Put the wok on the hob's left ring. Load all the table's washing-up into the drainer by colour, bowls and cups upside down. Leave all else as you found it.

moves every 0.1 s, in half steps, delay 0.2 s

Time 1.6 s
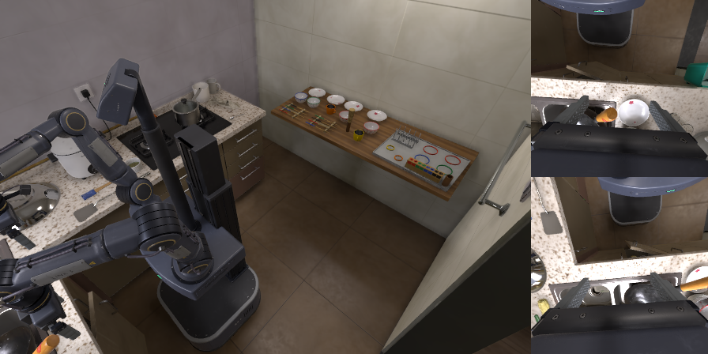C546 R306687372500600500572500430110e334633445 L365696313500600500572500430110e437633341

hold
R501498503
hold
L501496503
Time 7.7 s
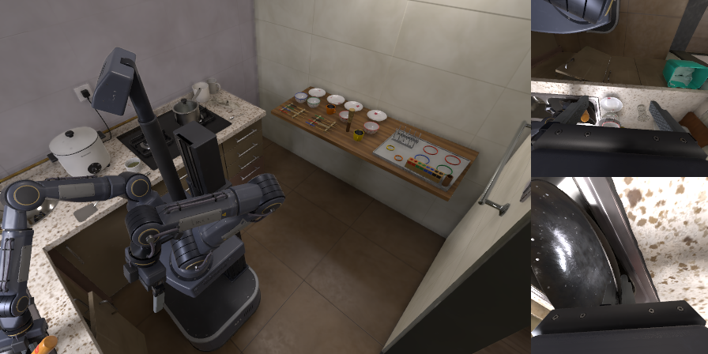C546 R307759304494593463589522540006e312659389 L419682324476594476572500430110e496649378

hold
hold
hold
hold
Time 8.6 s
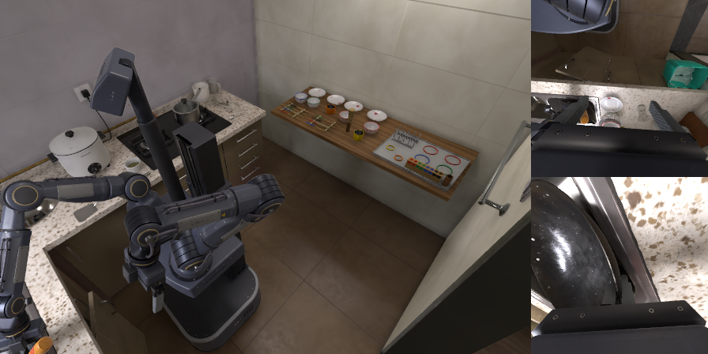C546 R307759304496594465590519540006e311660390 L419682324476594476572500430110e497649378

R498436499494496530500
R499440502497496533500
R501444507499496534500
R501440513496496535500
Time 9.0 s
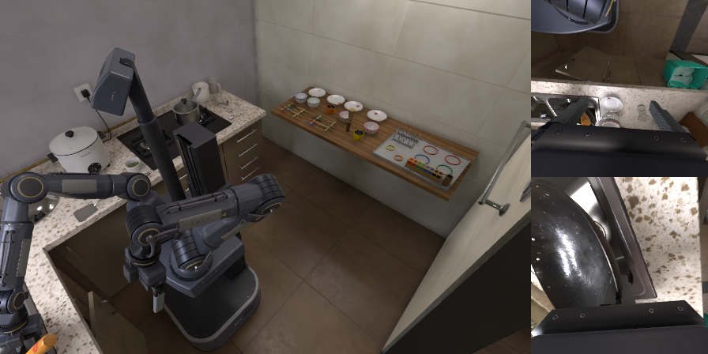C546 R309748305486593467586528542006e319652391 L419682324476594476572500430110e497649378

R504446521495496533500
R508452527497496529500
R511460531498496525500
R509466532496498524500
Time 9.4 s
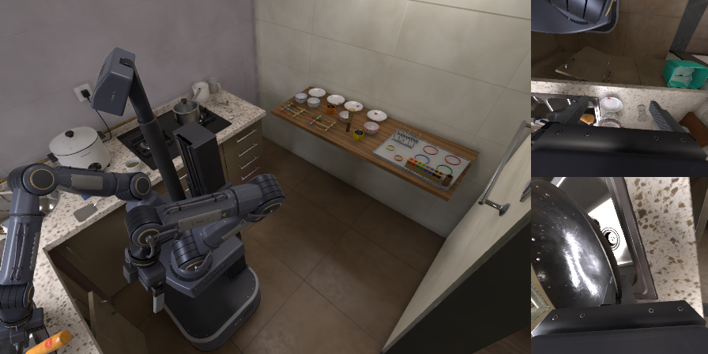C546 R310738308468590470578543546006e330644392 L419682324476594476572500430110e497649378

R506472526493498521500
R504480517494498515500
hold
hold
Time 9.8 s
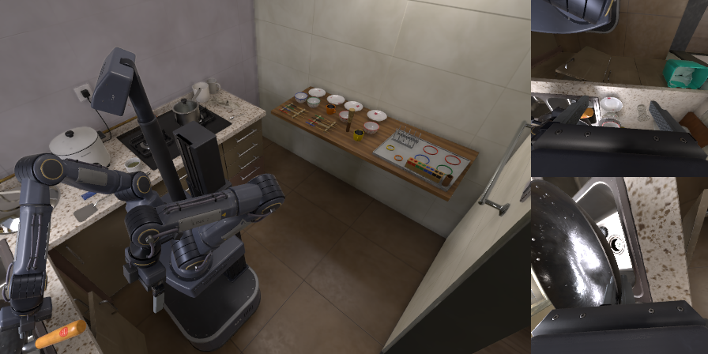C546 R312733313458586471572551548006e337638396 L419682324476594476572500430110e497649378

R496488498
hold
B498500496
B494501489
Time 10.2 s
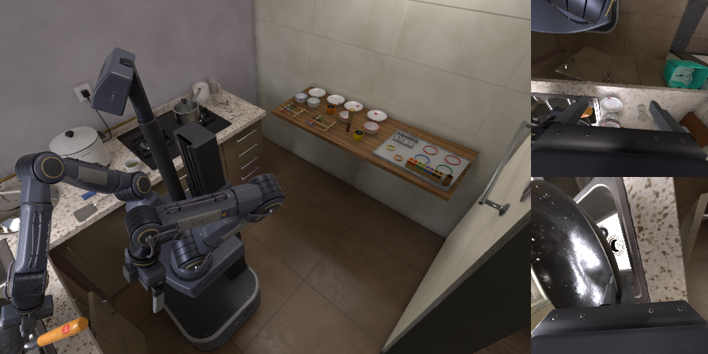C546 R313733315458586472571551549006e336638396 L419682324476594476572500430110e496649378

B489501480
B484502472
B480502463
R499486502 B477503457
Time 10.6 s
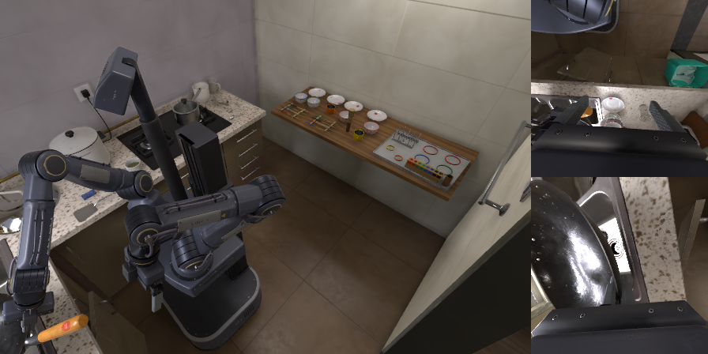C546 R312733319457586473572551547006e338638400 L418682325475594477570500428110e497649377

R498488499490500513500 B473504450
R498488499489500515500 B469504443
B467505438
B463506432
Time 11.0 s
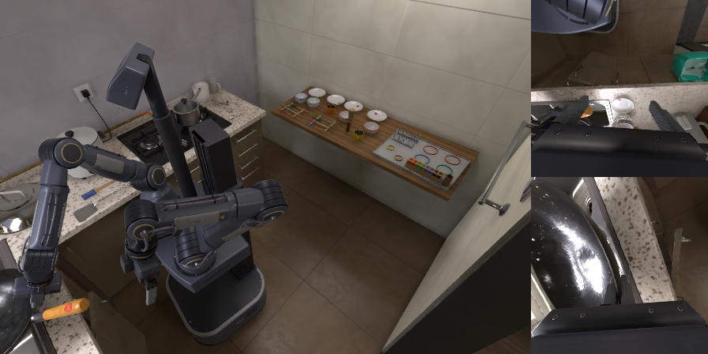C546 R308733338453586478577552537006e345637415 L414682331473594480560500420110e500649372

B461506428
R498488499494502515500 B459506424
R498486504 B458507422
R498488499496500516500 B456507418
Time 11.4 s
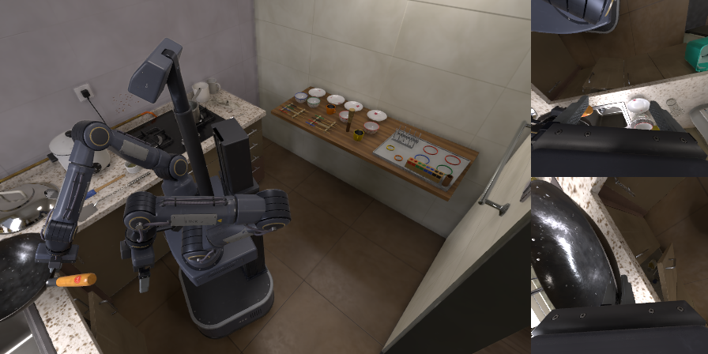C546 R308733369449585488582553521006e360637437 L410682340469594486542500409110e502649364

L504498502499500502500 B455507416
R500486500497500512500 B455507417
R500488500497500512500 B455508417
B456508419
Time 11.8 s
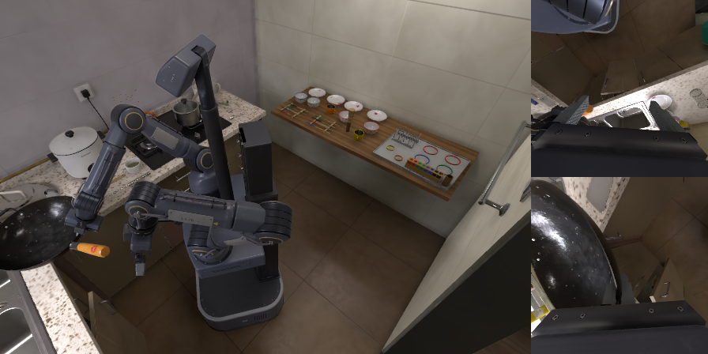C546 R315732406445584500584555500006e383637458 L407682353466594494519500402110e502649353

B457507421
B459506424
R499486502503500514500 B462506429
B464506432
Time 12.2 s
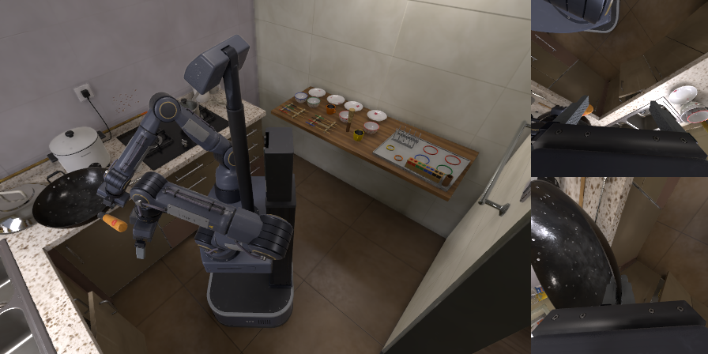C546 R329733436447584512582555481006e410637474 L408682364466594501497500400110e501649343

B467505438
R498488499 B469504443
B473504450
B476503456
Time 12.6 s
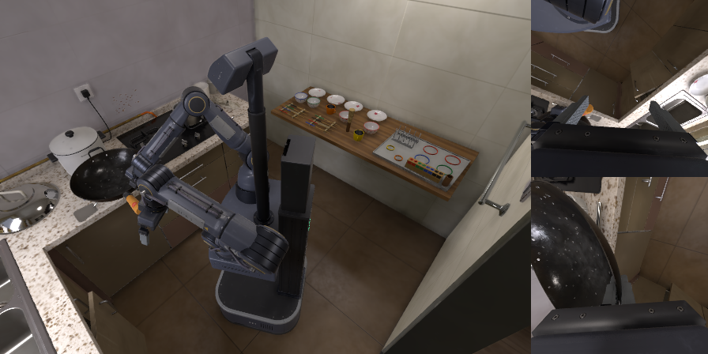C546 R352732464450583524575555463006e436637481 L411682376467594509474500403110e497649335

B480502464
B485502472
B489502480
B494501488
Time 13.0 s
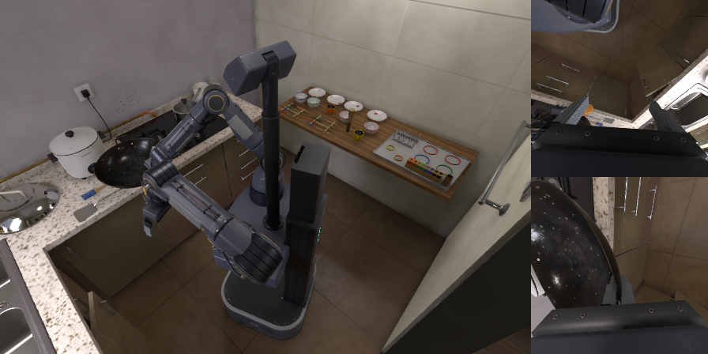C546 R367733478454583531569555453006e453637483 L415682382468594514461500408110e493649330

hold
R499488502506500511500
R499488502
hold
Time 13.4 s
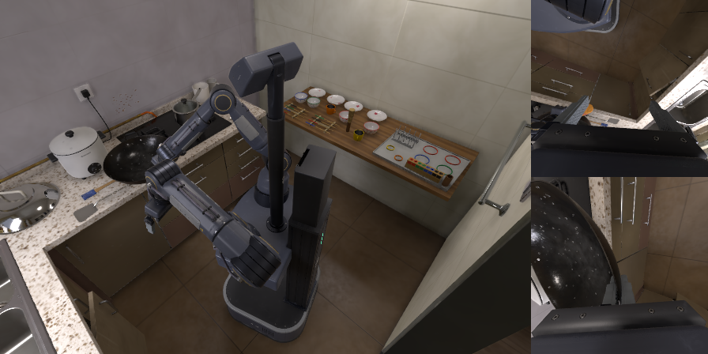C546 R372732481455583532567555450006e458637483 L415682384469594515458500409110e492649328

hold
R499486502509500510500
hold
hold
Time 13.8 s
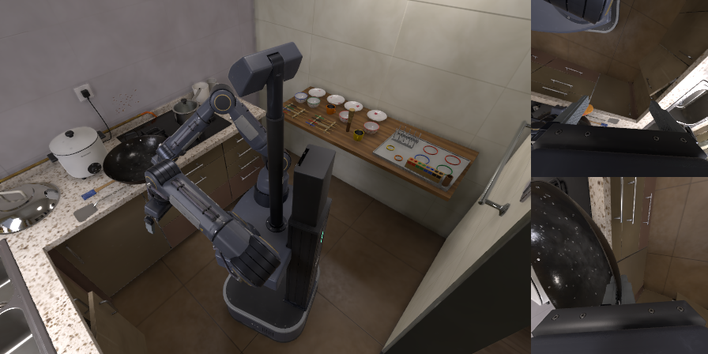C546 R372733481455583532567555450006e458637484 L415682384469594515458500409110e492649328

R502490516
R501490535
R496486552
R490484561507502509500
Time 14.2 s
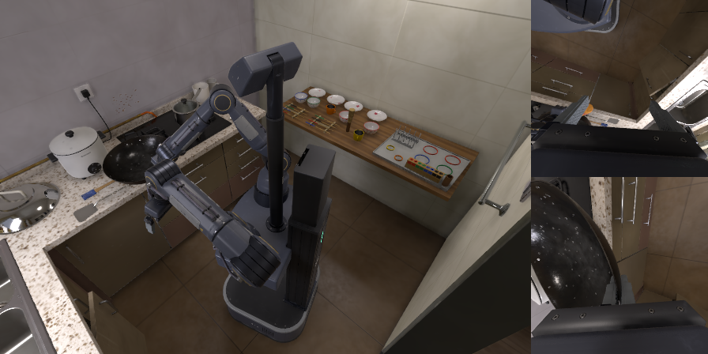C546 R372733482455583532568555451006e458637484 L415682384469594515458500409110e492649328

R490484567
R489484573
R486482585
R481482592509502510500
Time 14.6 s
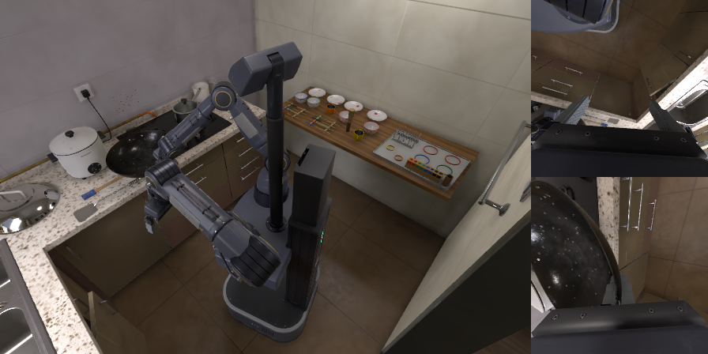C546 R371733494456584532569554451006e459637491 L415682384469594515458500409110e492649328

R479484597
R473482601
R468482604
R461482605
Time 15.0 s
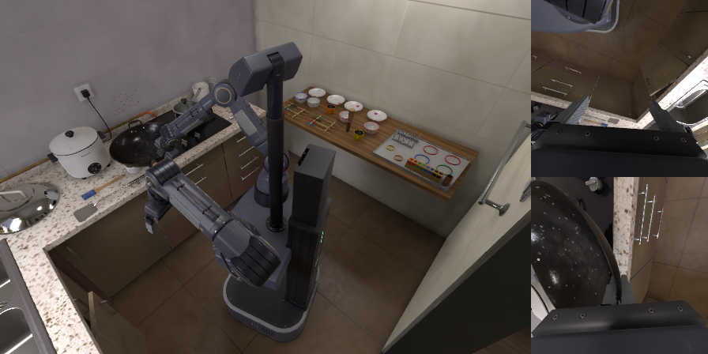C546 R368732513457585531570553452006e459640501 L415682384469594515458500409110e492649328

R456484601
R449484596
R447484586
R446484579
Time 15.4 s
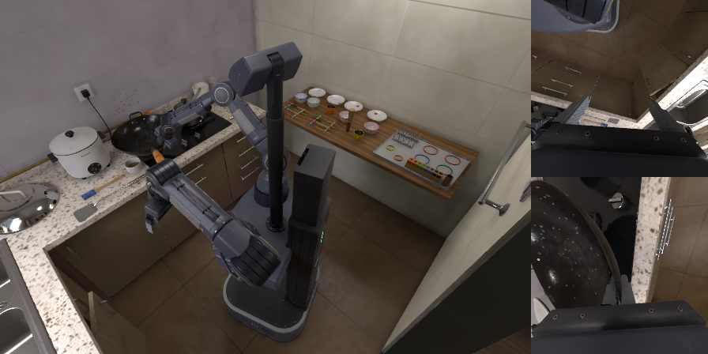C546 R361732535458585531570552451006e456648512 L415682384469594515458500409110e492649328

R449488572
R457494562
R467504549510502513500
R478512538
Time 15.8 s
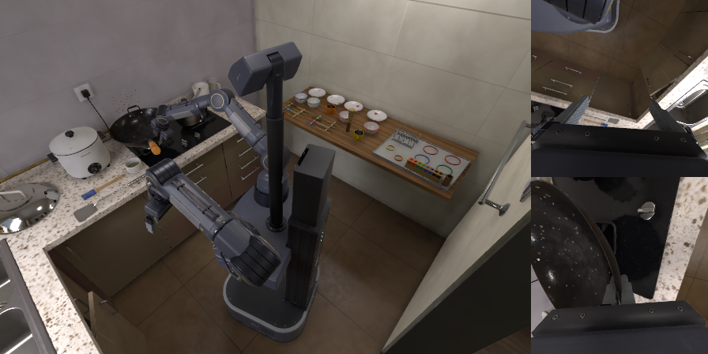C546 R351733552458585532570553451006e450660519 L415682384469594515458500409110e492649328

R488516523
R492514514
R495512507506500511500
R497508503505500509500
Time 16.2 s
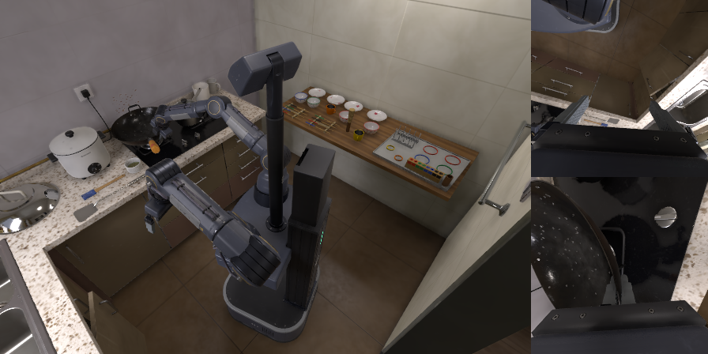C546 R347739560458585533569553451006e445668521 L415682384469594515458500409110e492649328

hold
R500496500
hold
hold
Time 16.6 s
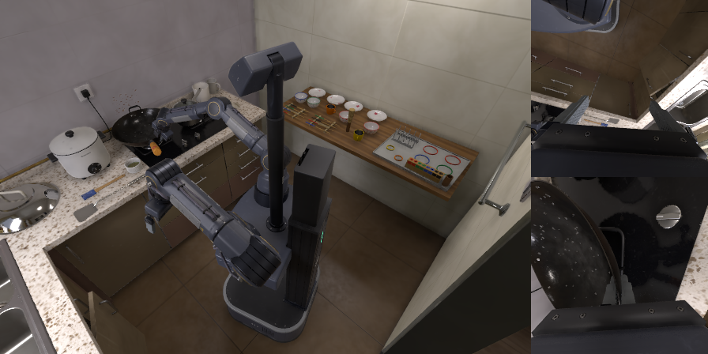C546 R347742561456584533568555452006e445670522 L416682384469594515458500409110e492649328

R497502501496500494534
R499500502
hold
R503506499
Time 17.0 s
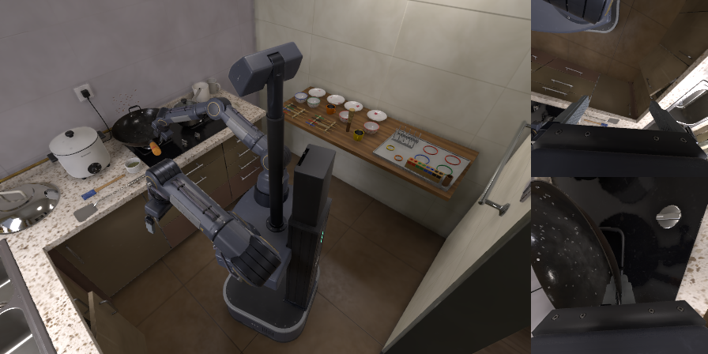C546 R346741561458585532569553451006e444671522 L416682384469594515458500409110e492649328

hold
R507496494
R515478489
R524460484
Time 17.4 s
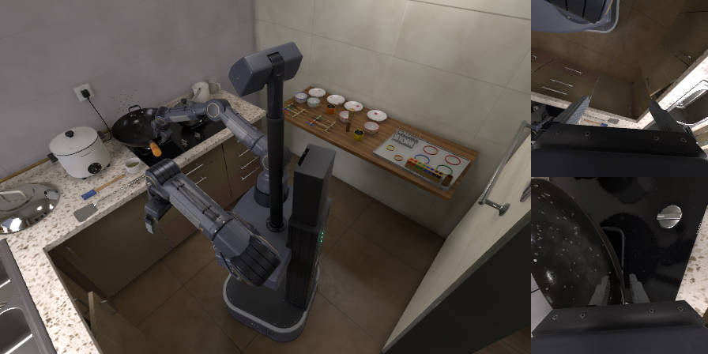C546 R346742561458585532569553451034e444672522 L415682384469594515458500409110e492649328

R533442477
R540430471
R549420466498504499500
R559418462494510500500
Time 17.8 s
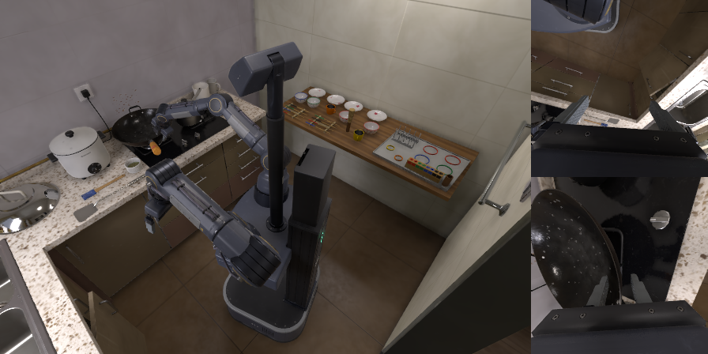C546 R350734558458585532569553451040e448663521 L415682384469594515458500409110e492649328

R575432460488518502500
R587446458483526504540
R596456455482530506540
R599462454482532506540
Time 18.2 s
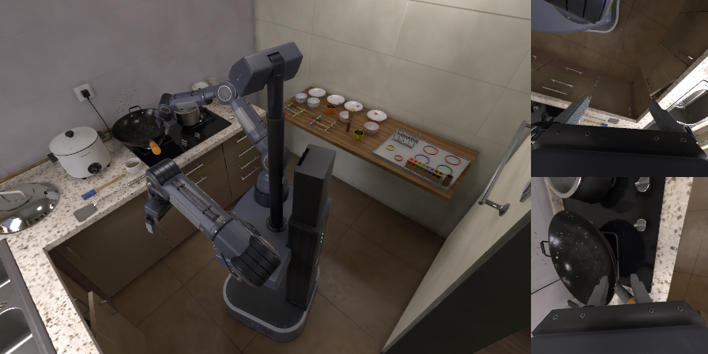C546 R363718550460586532565551444040e461647517 L415682384469594515458500409110e492649328

R598468456481532503540
R598470456481530503540
R603470456481532505533
R601472455481530505500
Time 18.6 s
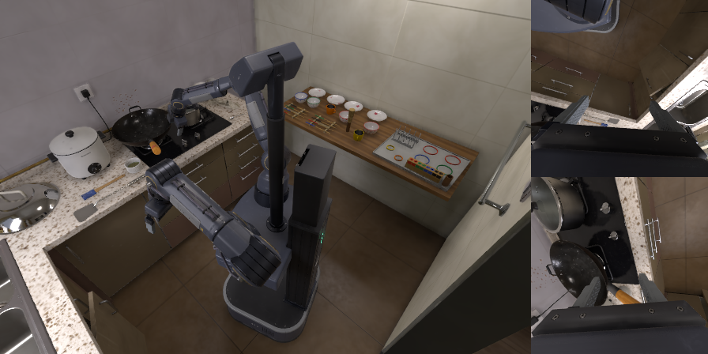C546 R383709540463588529548545425077e479634512 L416682384469594515458500409110e492649328

R600472457481530503500
R600470457481530503500
R601470455481532503500
R598472456481530503500
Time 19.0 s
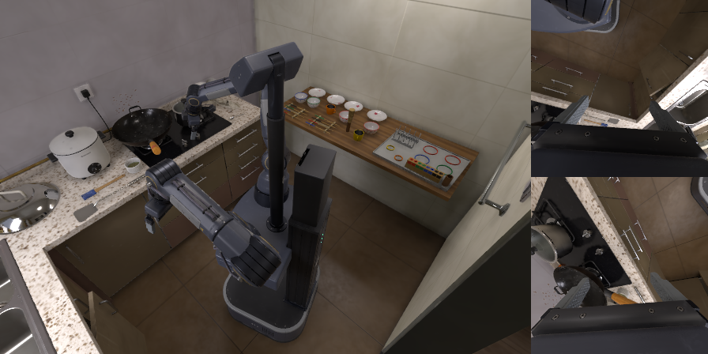C546 R405703531466590526527536411110e499627507 L416682384469594515458500409110e492649328

R596470455481530505500
R598470456481530505500
R598470456483530504500
R599470454481532503500
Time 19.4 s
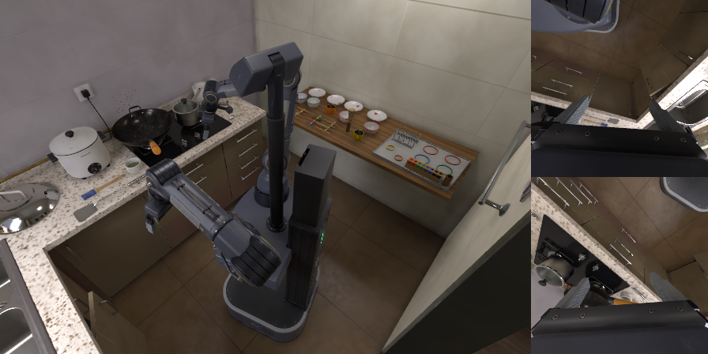C546 R424698522467592522507525404110e522626501 L416682384469594515458500409110e492649328

R596470455481532503500
R598470456481530503500
R591472458483528504500
R580474464486526503500
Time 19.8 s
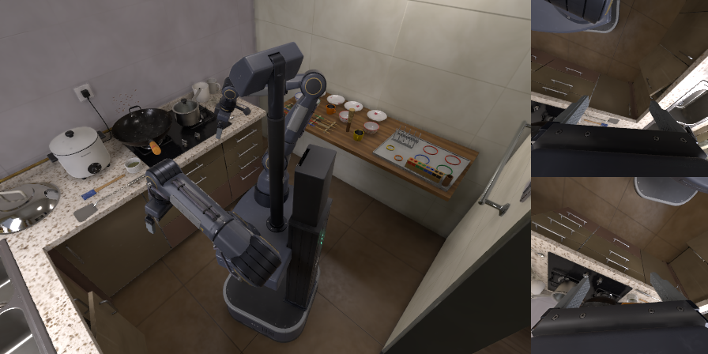C546 R447690511468593517481511402110e544632495 L416682384469594515458500409110e492649328

R564480470487520501500
R549484477488514502500
R527490487493508501500
hold
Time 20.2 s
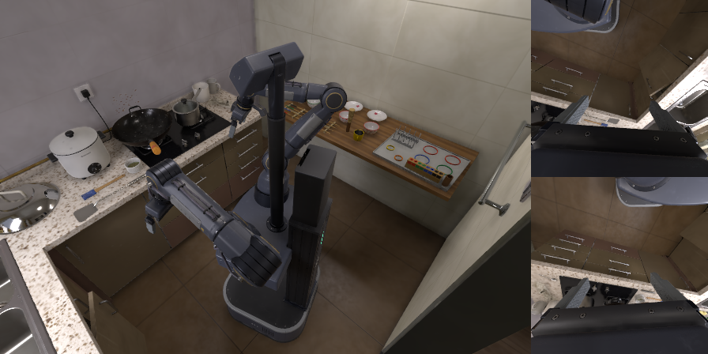C546 R465685503468594513463500407110e561642487 L416682384469594515458500409110e492649328

hold
hold
hold
hold
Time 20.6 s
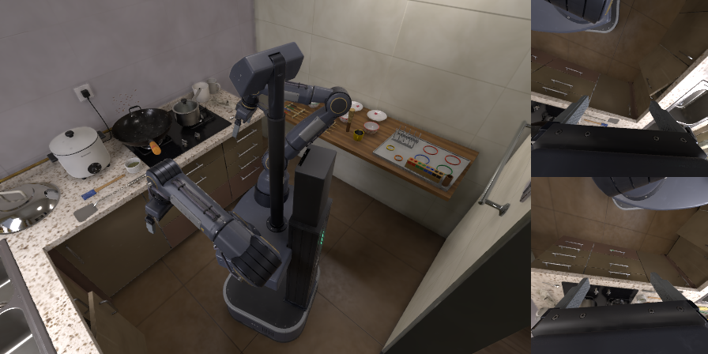C546 R468684502467594511459496409110e564644486 L416682384469594515458500409110e492649328

hold
R497500501
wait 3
B500500499
B500500495
B501500489
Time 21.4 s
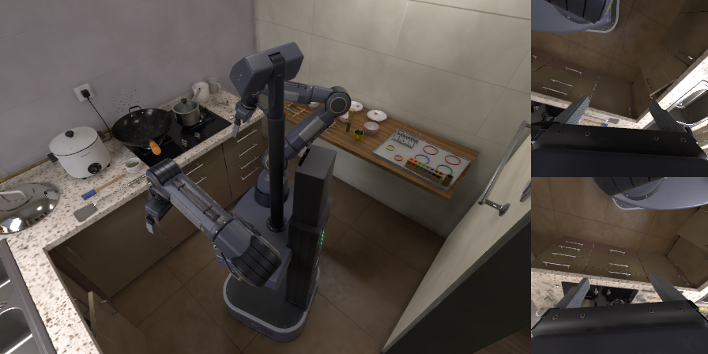C546 R468684502467594511459496409110e563644486 L416682384469594515458500409110e492649328

B502500483
B502500477
B502500471
B502500465
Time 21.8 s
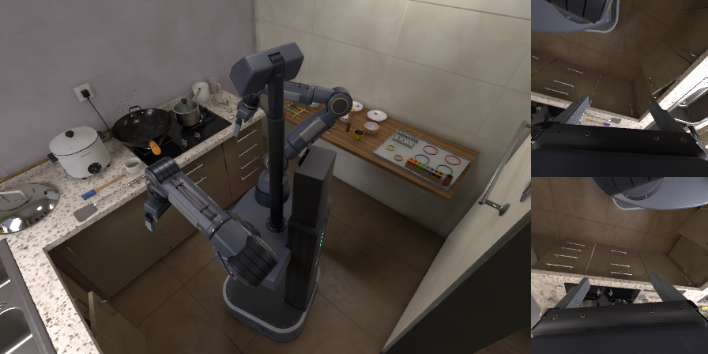C546 R470684503468594512457496410110e565644484 L414682387469594516455500411110e489649329

B503500461
B504500455
B504500451
B504500446
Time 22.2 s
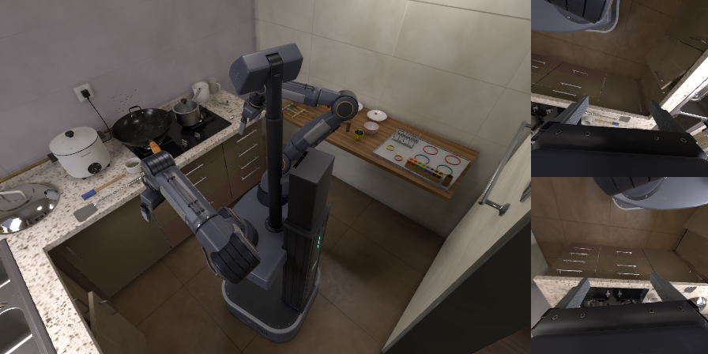C546 R478684506469594515448496415110e570644477 L410682396471594519446500416110e478649331

B504500441
B505500436
B505500434
B505500429
